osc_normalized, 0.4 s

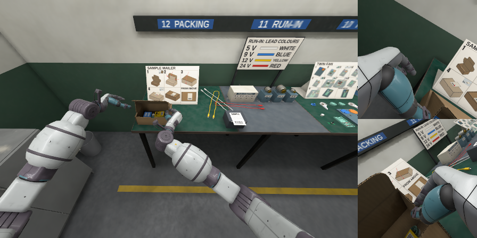R 785 64 110, 88 38 -28, 44 -88 17, 0, tips 22 46 154, 24 68 156, 9 56 79. L 813 354 160, 47 -66 -58, -78 -62 8, 64, tips 21 0 153, 21 -115 154, 9 -54 92. Base. Head 0 46. Camera 195 1 646, 70 0 -72, 0 -100 0

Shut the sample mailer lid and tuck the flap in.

[0.000, 0.000, 0.000, 0.000, 0.000, 0.000, 1.00, 0.000, 0.000, 0.000, 0.000, 0.000, 0.000, 0.000, 0.000, 0.000, 0.211, -0.143, 0.039, 0.029, 0.327, -0.328, -0.08, 0.000, 0.000, 0.000, 0.000, 0.000, 0.000, 0.000, 0.000, 0.000, 0.000, 0.000, 0.000, 0.000, 0.000]
